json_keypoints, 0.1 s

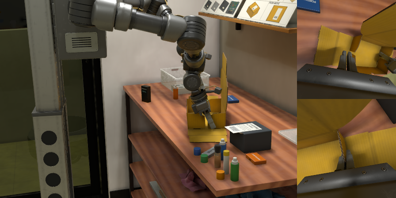R 548 -76 798, 40 -7 -92, -18 -98 0, 2. L 566 210 885, 30 -33 -89, -16 -94 29, 5. Base. Camera 149 -1831 1406, 8 96 -26, 100 -9 -3
{"right": {"points": [500.5, -67.0, 908.2, 550.1, -64.6, 798.3, 546.1, -86.7, 798.3]}, "left": {"points": [529.0, 249.5, 991.9, 563.7, 198.5, 888.2, 567.5, 221.6, 881.0]}, "base": [0.0, 0.0, 0.000]}

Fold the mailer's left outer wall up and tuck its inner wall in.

{"right": {"points": [500.4, -68.8, 896.4, 550.9, -68.0, 787.0, 547.4, -87.7, 787.1]}, "left": {"points": [543.5, 312.1, 976.3, 575.4, 249.8, 878.1, 579.0, 271.5, 868.5]}, "base": [-0.1, 0.0, -0.001]}
